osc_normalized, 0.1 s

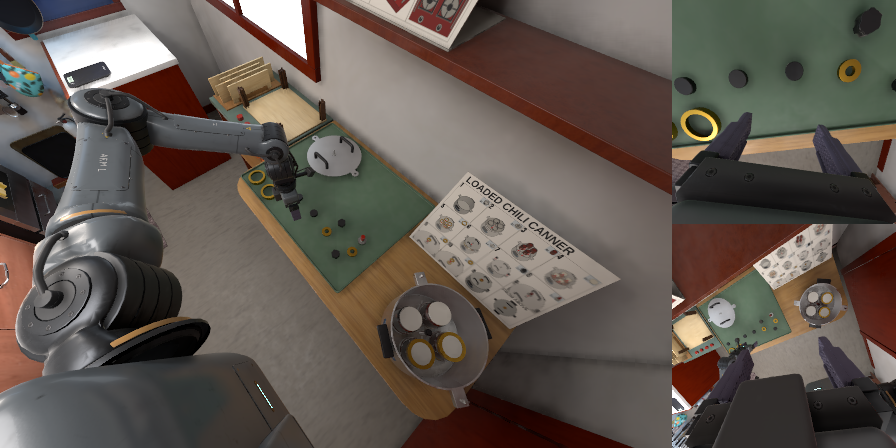R 450 -13 746, 16 11 -98, -31 -94 -16, 94. L 380 463 99, 0 0 -100, -36 -93 1, 86. Base. Head 47 63. Camera 203 46 790, 31 33 -89, 73 -68 0

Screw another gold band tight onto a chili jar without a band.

[0.000, 0.000, 0.000, 0.000, 0.000, 0.000, -1.00, -0.003, 0.163, -0.035, 0.001, -0.003, 0.186, -0.83, 0.000, 0.000, 0.000, 0.000, 0.000]
